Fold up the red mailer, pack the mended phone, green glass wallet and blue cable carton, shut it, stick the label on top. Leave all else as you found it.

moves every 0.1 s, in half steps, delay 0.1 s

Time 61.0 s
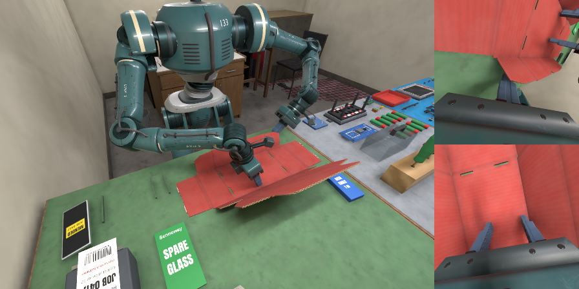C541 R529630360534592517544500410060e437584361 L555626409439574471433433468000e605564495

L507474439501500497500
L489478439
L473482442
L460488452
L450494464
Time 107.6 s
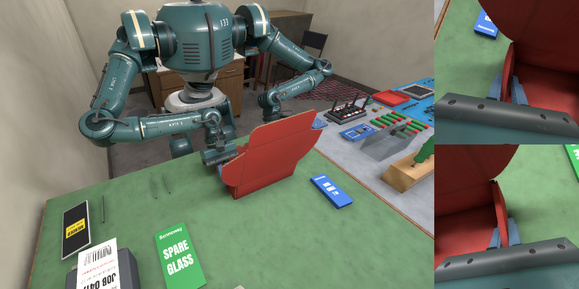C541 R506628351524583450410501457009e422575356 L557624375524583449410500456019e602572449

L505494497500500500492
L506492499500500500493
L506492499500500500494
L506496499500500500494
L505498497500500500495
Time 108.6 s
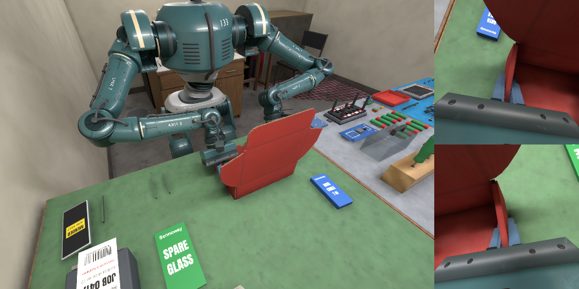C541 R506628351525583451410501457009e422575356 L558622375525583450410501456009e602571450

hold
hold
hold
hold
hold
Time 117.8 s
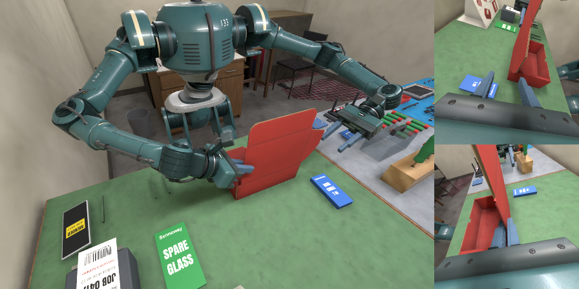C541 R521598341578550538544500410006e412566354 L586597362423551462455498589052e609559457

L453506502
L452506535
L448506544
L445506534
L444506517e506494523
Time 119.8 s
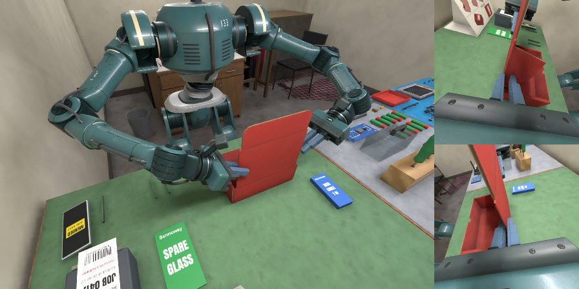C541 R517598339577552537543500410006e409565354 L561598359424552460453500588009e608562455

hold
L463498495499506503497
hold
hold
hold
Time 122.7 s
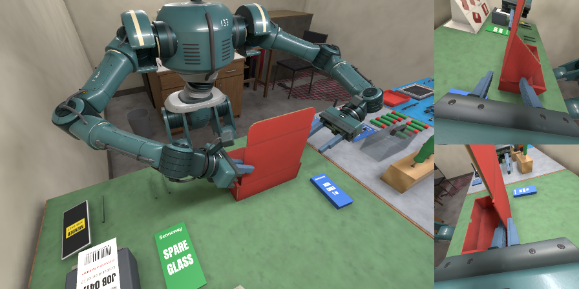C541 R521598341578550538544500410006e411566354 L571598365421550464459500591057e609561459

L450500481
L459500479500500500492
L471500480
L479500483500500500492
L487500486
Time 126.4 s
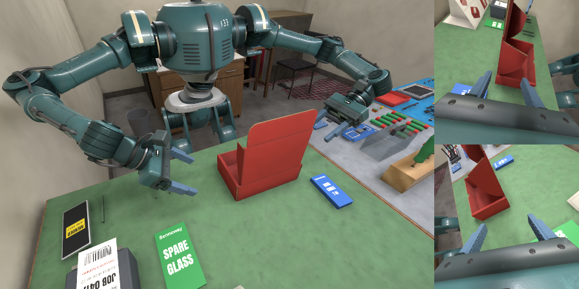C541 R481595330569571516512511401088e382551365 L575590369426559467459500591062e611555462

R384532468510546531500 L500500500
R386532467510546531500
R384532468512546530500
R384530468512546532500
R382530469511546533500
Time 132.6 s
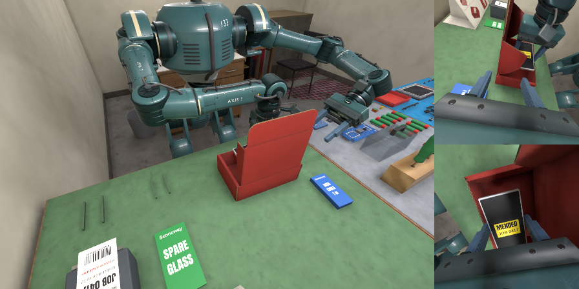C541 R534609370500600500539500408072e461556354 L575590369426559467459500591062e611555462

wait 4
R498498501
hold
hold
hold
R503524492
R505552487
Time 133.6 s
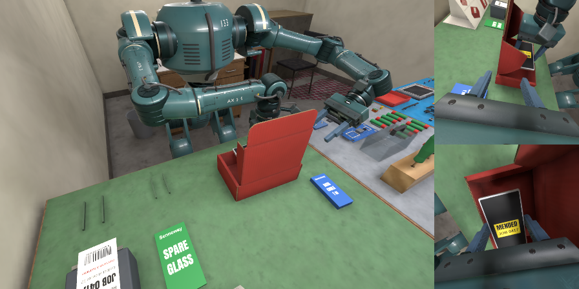C541 R534608370500600500538500408072e461556354 L575590369426559467459500591062e611555462

R504570489
R501570497
R501560502
R500548500
R500534500
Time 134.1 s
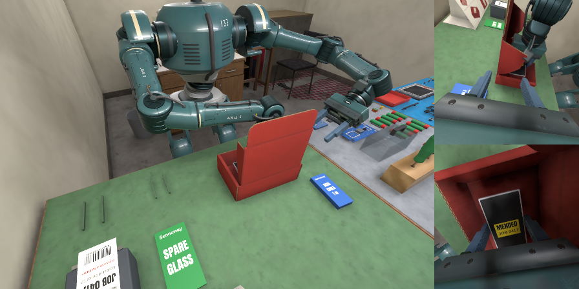C541 R535624368500600500538501408072e461564356 L575590369426559467459500591062e611555462

R500526500500500500512
hold
R500504500
hold
hold
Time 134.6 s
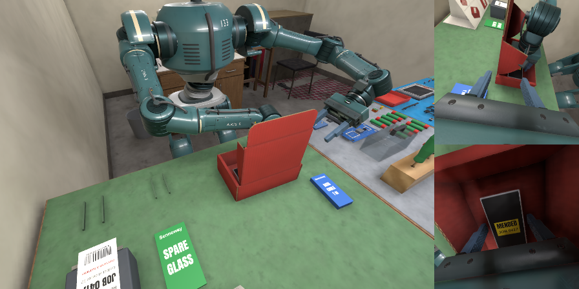C541 R535630368500600500539500408084e462566357 L575590369426559467459500591062e611555462

hold
R498458501e498476490
R497416503e496454482
R497396503
R490406507
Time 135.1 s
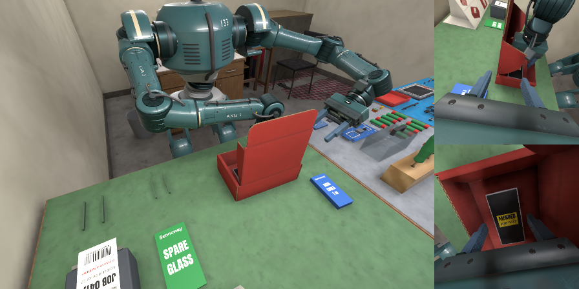C541 R535622368500600500538500408084e461562355 L575590369426559467459500591062e611555462

R467428515497500499500
R442454527495500498500
R420476532495502498500
R408488529495504498516
R404492511495512498500
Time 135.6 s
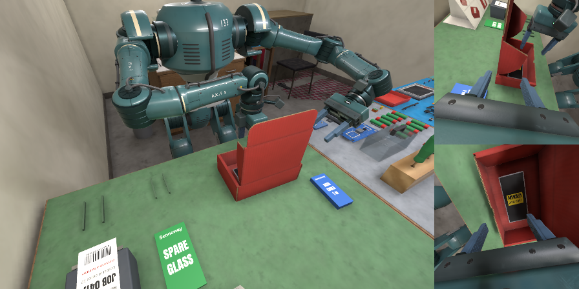C541 R521605374502600497538496407084e452555350 L575590369426559467459500591062e611555462

R406486486497522499500
R409480456500534500500e401484491
R414478434503540501500e395478496
R420482418503546501500
R428488410503550501500
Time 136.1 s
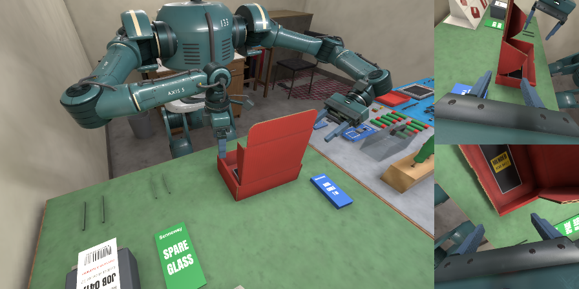C541 R500601367502600494516494401100e428553347 L575590369426559467459500591062e611555462

R440500402503552501500
R449510400503554501500
R460522395502556499500
R467528390502556499500
R470532388502558499500
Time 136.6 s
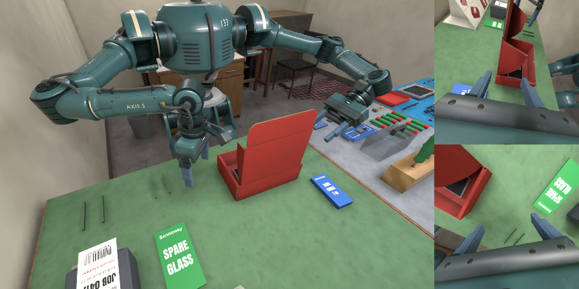C541 R484602338500600497464497407100e411552350 L575590369426559467459500591062e611555462

R472534387502558499500
R472536387502558499500
R473536389502558499500e527502492
R476534395502556499500
R480528404500550500500
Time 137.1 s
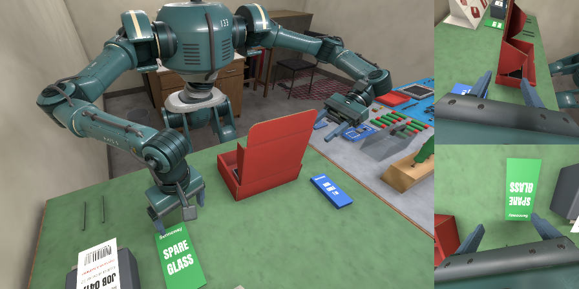C541 R476611309500600500421500438100e413554350 L575590369426559467459500591062e611555462

R488518435500532500500
R496510467498516501500
hold
R501500497
hold
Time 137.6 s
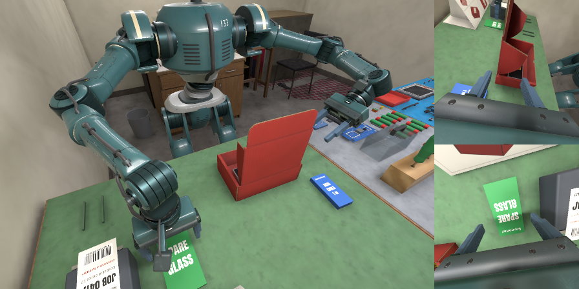C541 R474615297500600501410500456100e420555348 L575590369426559467459500591062e611555462

R500500500
R501506502
R500532500
R499562498500498500497
R499568498
R502556499
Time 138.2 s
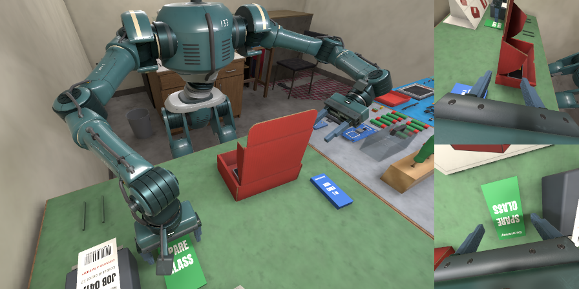C541 R474621297499600500410500456099e421558349 L575590369426559467459500591062e611555462

R502540499499500498500
R500530500499500498497
R500516500
R500504500500500500497
R500500500
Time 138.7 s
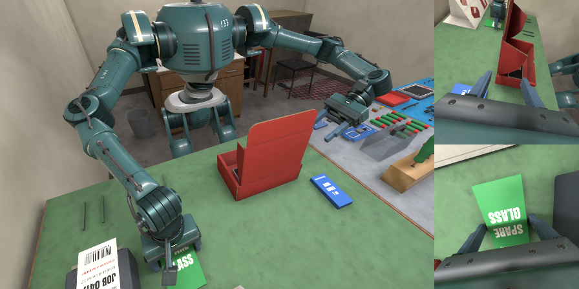C541 R474631297500600500411500455094e423562350 L575590369426559467459500591062e611555462

R500500500500500500497
hold
R500500500500500500497
hold
R500500500500500500497
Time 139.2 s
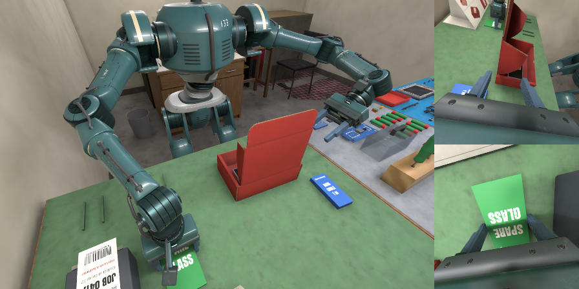C541 R474631297500600500411500455085e423562350 L575590369426559467459500591062e611555462

hold
R500494500500500500497
R500464500
R500434504500498500497
R499426522500492500500e468468497
R499438545500484500500e456470500
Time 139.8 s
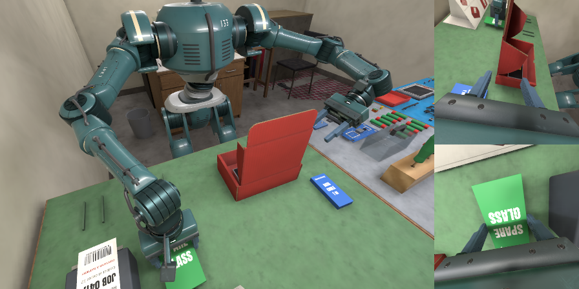C541 R474624297500600500411500455083e421560349 L575590369426559467459500591062e611555462

R497456574498474501500
R494472602499464503500
R495480617498458501500
R495484623500456500500
R496484625500456500500
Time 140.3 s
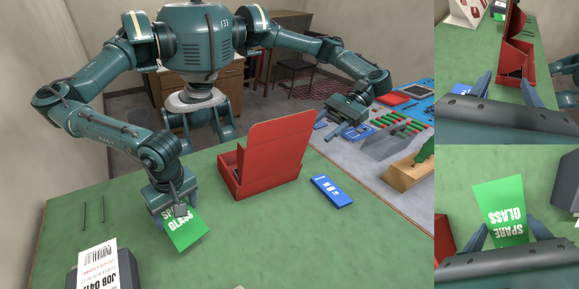C541 R473613318500600498425498434082e406555352 L575590369426559467460500591062e611555462

R499484622501454502500
R508486617499452503500e483492506
R521486612498452501500
R540486601498450501500
R557488590500448500500
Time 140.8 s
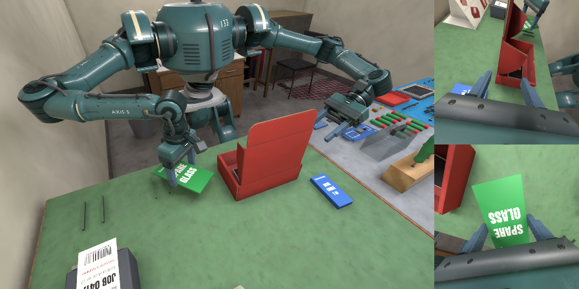C541 R473610346500600496455496411082e399554355 L575590369426559467459500591062e611555462

R576490579499446503500
R592490570498444501500
R604490562498444501500
R607492554498444501500e628498485
R605494542500452500500e616494495
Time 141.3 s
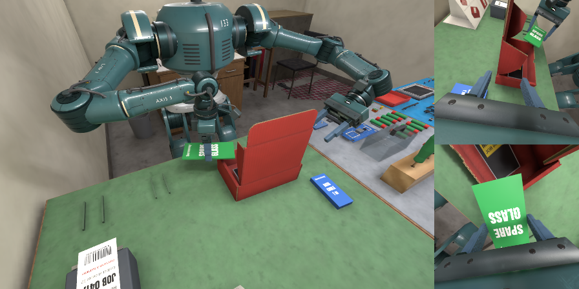C541 R494606369501600494507494400082e423557349 L575590369426559467459500591062e611555462

R601498524502462499500e603492503
R593504501503474501500e588498510
R588508481505484502500
R582510469507494501500
R571512463507498501500
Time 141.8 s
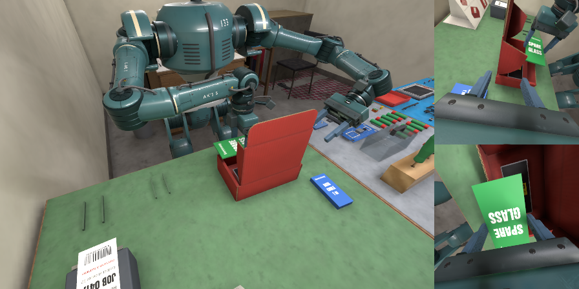C541 R520606374501600497538497407082e449556350 L575590369426559467459500591062e611555462

R545508473
R522504485
hold
hold
R499500498
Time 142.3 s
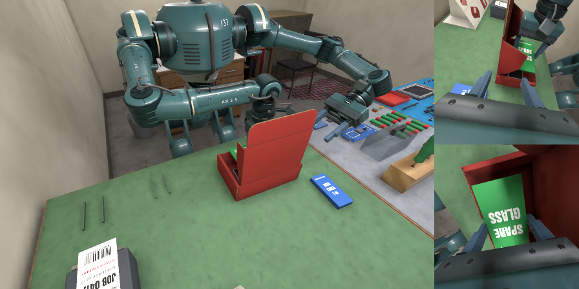C541 R531608369500600500539500408082e458556352 L575590369426559467459500591062e611555462

hold
R501504497
R503524492
R505548487
R504562489
R502564495
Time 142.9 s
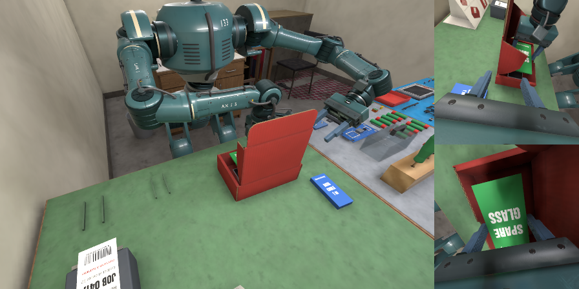C541 R531613367500600500539500408082e458558353 L575590369426559467459500591062e611555462

R500556500
R500544500
R500532500
R500522500500500500514
R500512500
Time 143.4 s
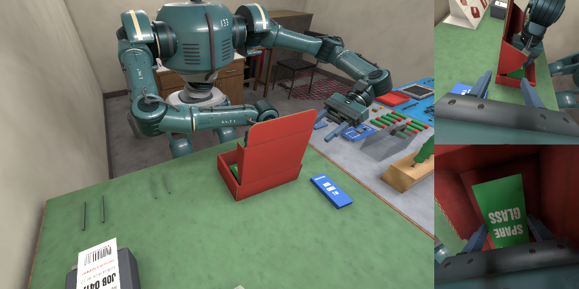C541 R532626366500600500539500408082e458565355 L575590369426559467459500591062e611555462

R500504500
hold
hold
hold
R500462500e500476491 L509514485515478493510
R499426503 L514528469527456487500
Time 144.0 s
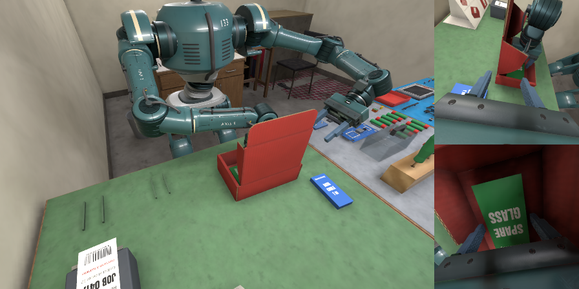C541 R532628366500600500539500408096e458566355 L575590369426559467459500591062e611555462

R497408503 L518534463533444485500
R492416506 L519536465535444484500
R476434515 L520536467535444486500
R457456526497500499500 L518536467535444486500
R436478538495500498500 L519534469533444485500
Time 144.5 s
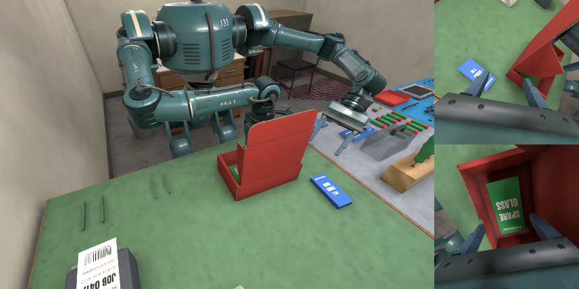C541 R529608368500600500539500408096e456556352 L580599361452577458423485562072e611551458

R423488542492500497500 L520534471533444485500e489478448
R418484533493500499500 L521534473535444484500
R420474517496500500500 L521532473535442484500
R427460494e432472487 L521532473535442484500
R434452480 L519532474535444484500
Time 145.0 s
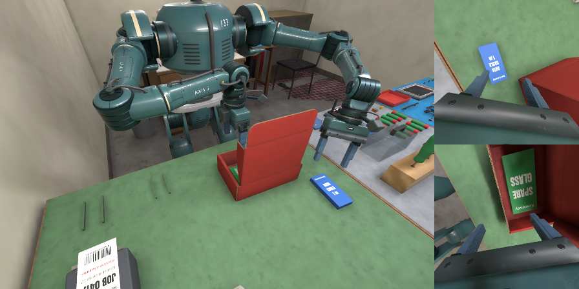C541 R510602376503600494538493408096e441555348 L585608353482593468402485511072e607547444

R457464483 L515530475531448486500
R481482491 L513526481527452487500
R494494496500500500500 L510518489518468492500
R499498498 L506508493509484496500
hold
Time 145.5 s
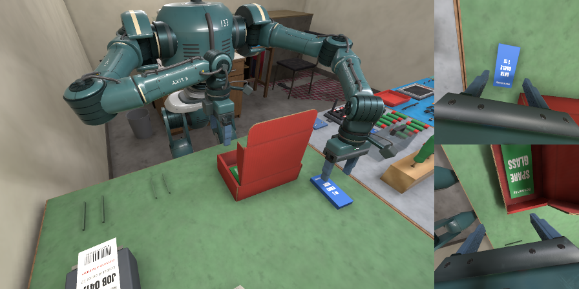C541 R500595373503600494538493408096e431550347 L589615348502599490406499467072e597546426

hold
L500500500500500500500
hold
L500506500
L501532497
L502562495500498500497e487526491
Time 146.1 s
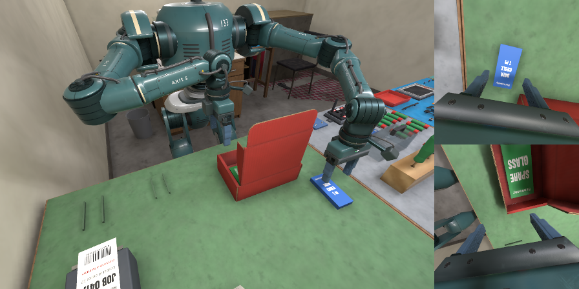C541 R501595373503600494538493408096e431550347 L590615347503600492407500464072e597547425

L502568495e484528490
L502554495500498500497e486524493
L501540497e489518496
L502530499500500500497
L499516498
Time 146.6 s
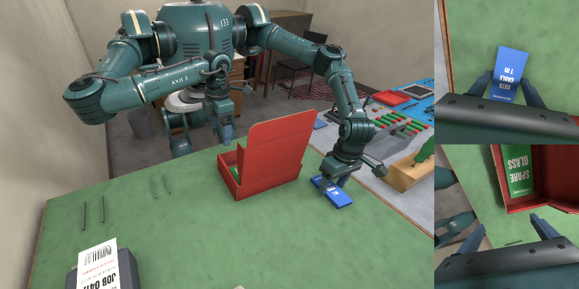C541 R501595373503600494538493408096e431550347 L590630346503600492407500463066e593553422

L500504500500500500497
L500502500
L500502500500500500497
hold
L500502500500500500497
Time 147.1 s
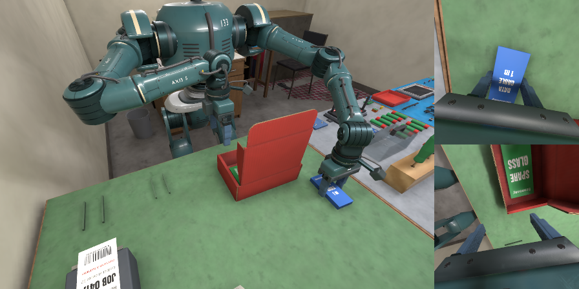C541 R501595373503600494538493408096e431550347 L590631346503600492407500463057e592554422

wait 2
L500502500500500500497
L500496500
L499468503
L499436507
L497422523500508500500
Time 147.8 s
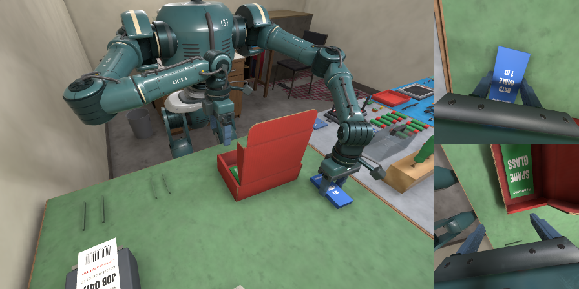C541 R501595373503600494538493408096e431550347 L590629346503600492407500463055e593553422

L495428542500516500500
L493438567499528498500e550462565
L492444587499538498500e553462581
L491450601499546498500e550464589
L490452606500548500500e543474599
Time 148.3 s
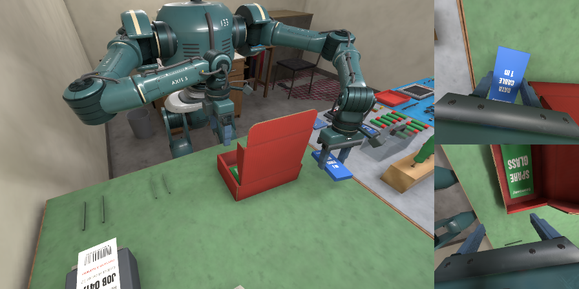C541 R501595373503600494538493408096e431550347 L588611360503599490402501481055e604543436

L488454607502550499500e535480596
L486454603501550497500
L474466591501552497500
R500500500 L460474576501552497500
L443486553499552498500
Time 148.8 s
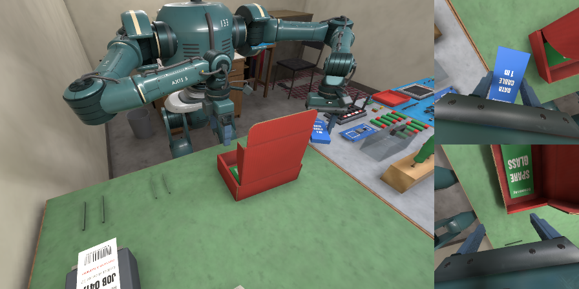C541 R501595373503600494538493408096e431550347 L584600386501599489403503525055e612538461

L427496534499554498500
L409510513502556499500
L395520498501556497500e487500429
L390526487499556498500e479502411
L390526480499554498500e472506401
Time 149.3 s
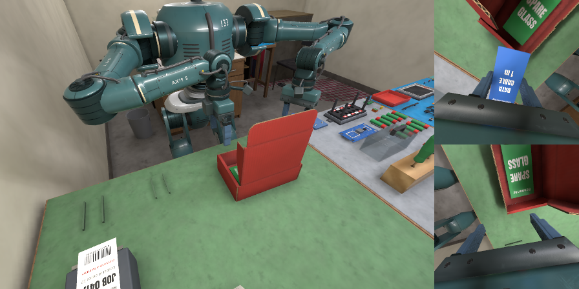C541 R501595373503600494538493408096e431550347 L563600393497599489427506568055e612538457

L397526473502548499500
L412524461503538501500
L432520448503526503500
L447516434503516503500
L462514427505506502500
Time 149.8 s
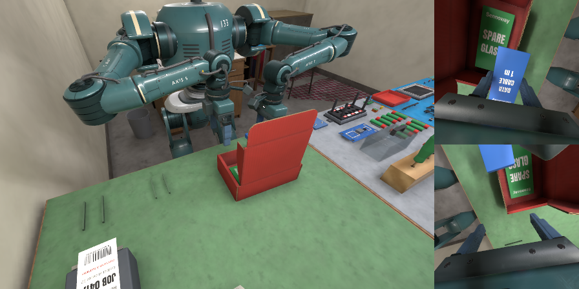C541 R501595373503600494538493408096e431550347 L538606384494600492459505591055e602541432

L470512430506502504500
L483508453503500503500
L493504479
L499500494500500500500
hold
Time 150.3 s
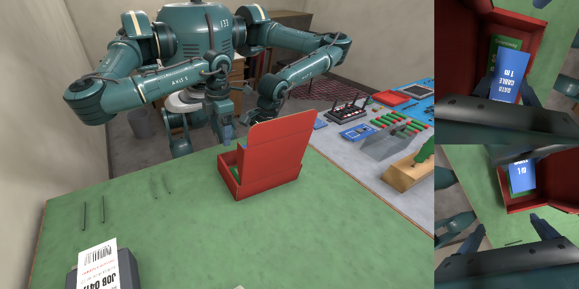C541 R501595373503600494538493408096e431550347 L532609370492600497462500592055e593544420

hold
hold
L500522491
L501546484e490518492
L500560487e490524493
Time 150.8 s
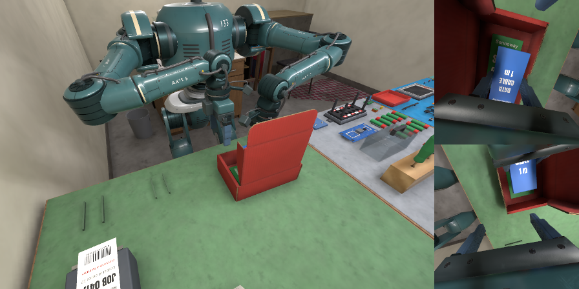C541 R501595373503600494538493408096e431550347 L532610369492600497462500592055e592544419

L501558493e491524495
L502552499
L500540500
L500528500
L498520501500500500513
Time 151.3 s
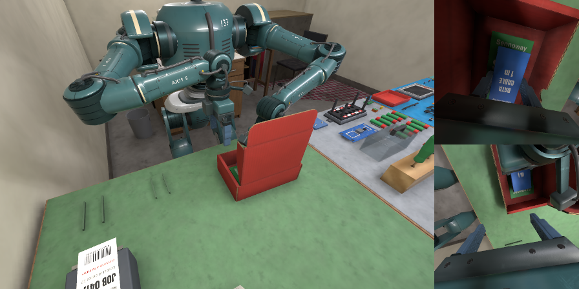C541 R501595373503600494538493408096e431550347 L532623367492600497462500592055e590551418

L500510500
L500504500
hold
hold
hold
L501462502
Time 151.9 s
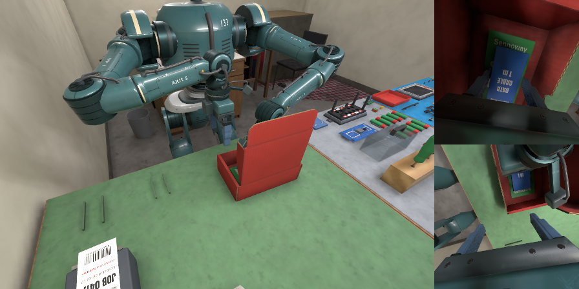C541 R501595373503600494538493408096e431550347 L532627367492600497462500592068e589552418

L500422504
L502404508498500501500
R504494500502500499460 L503418521
R533470491506500495460 L515444546497500499500
R564442481510500489460 L525470572495500498497e543476551
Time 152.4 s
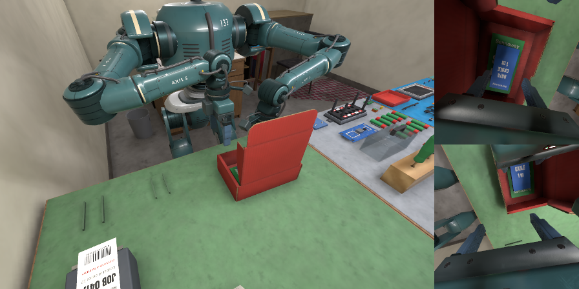C541 R501594373503600494538494408094e431550347 L532610370492600496462501592068e593544420

R580424478510500484460 L537484580493500499500e554482570
R580422478512500483464 L543488570492500502500e550488576
R577422476512500483500 L555488547494502507500
R570422470512498483500 L568484524497502512500
R557416461511498482500 L575480505499504516500
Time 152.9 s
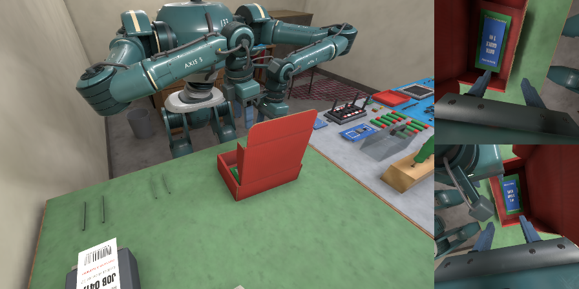C541 R520576368515599505538499407049e442543347 L542604387491599489462506592065e605540438

R544414451509500481500 L579478494497506517500
R537426446507502481500 L578478488497506517500
R539442442505500482500 L577478485498504519500
R547472443503500488500 L569484473496504520500
R547496450502500490500 L559492460496506520500
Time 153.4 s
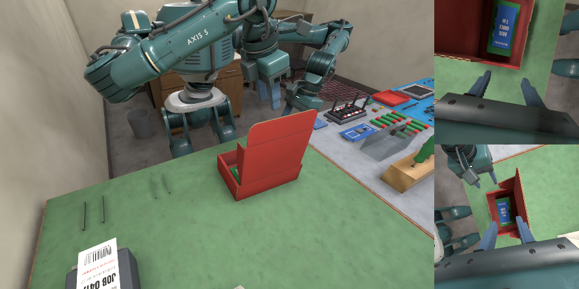C541 R532556355531594513539500408040e448537347 L563599386475596487465503594065e612540458

R533506467 L547502443496506520500e496508482
R517504484 L533510432495506522500e491514462
L519516423493508523500e486520445
R501502497 L510526421494508525500e480532437
L501530420493508528500e473538433
